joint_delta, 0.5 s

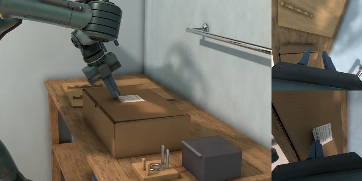R joints 79 11 -105 104 46 -78 7, 441 29 133, 47 5 -88, 88 8 48, 0. L joints 113 65 -122 120 70 -63 -26, 474 296 244, 43 3 -90, 90 7 43, 40. Torso joints 401. Base. Camera 185 -1273 493, 23 94 -26, 97 -24 0

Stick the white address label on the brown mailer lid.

R483495503448531531457499 L499498500496502501498500 B500500500
